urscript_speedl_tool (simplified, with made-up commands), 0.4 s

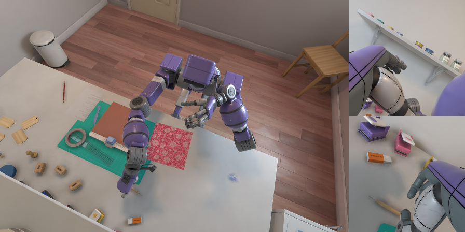R -147 896 97, 1 100 0, -53 1 -85, 12, tips 17 27 107, 17 66 108, 6 43 74, -10 40 66. L 83 590 343, -97 18 -16, -7 42 90, 96, tips 15 12 123, 21 -106 124, 4 -106 125, -13 -107 122. Camera 944, 6 88 48, 100 -7 0

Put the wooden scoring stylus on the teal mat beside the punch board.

right: speedl(in_tool([-0.001, 0.004, 0.087, 0.00, 0.00, 0.00]), a=5)
right: rq_move(222)
right: set_thumb([0.000, 0.000, 0.000])
right: set_index([0.000, 0.000, 0.000])
right: set_middle([0.000, 0.000, 0.000])
right: set_ring([0.000, 0.000, 0.000])
left: speedl(in_tool([0.000, 0.000, 0.000, 0.00, 0.00, 0.00]), a=5)
left: rq_move(0)
left: set_thumb([0.000, 0.000, 0.000])
left: set_index([0.000, 0.000, 0.000])
left: set_middle([0.000, 0.000, 0.000])
left: set_ring([0.000, 0.000, 0.000])
